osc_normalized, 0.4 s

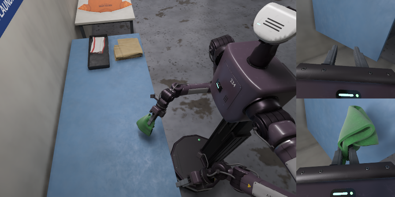R 457 -61 175, 55 40 -73, -58 -44 -68, 13. L 362 313 227, 71 3 -71, -71 -4 -71, 40. Base. Camera 540 447 1105, -8 -60 -80, -99 13 0

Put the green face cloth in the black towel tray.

[0.178, -0.077, 0.020, -0.009, 0.022, 0.309, 0.92, 0.000, 0.000, 0.000, 0.000, 0.000, 0.000, 0.27, 0.000, 0.000, 0.000]
